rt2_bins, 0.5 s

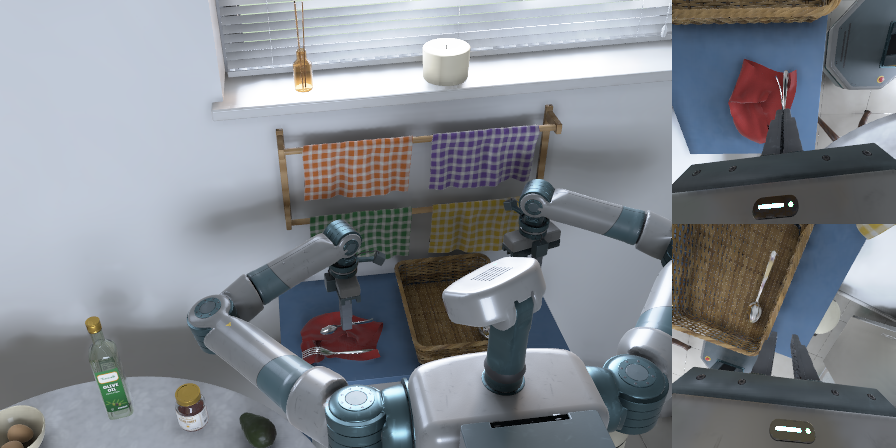R 596 -237 153, 0 0 -100, 26 -97 0, 26. L 582 212 104, 0 0 -100, -99 -13 0, 2. Base. Camera -752 311 1364, 81 -5 -58, -10 -99 -5

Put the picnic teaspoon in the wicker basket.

0 119 110 128 128 128 128 203 136 92 136 127 129 184 254 128 128 128
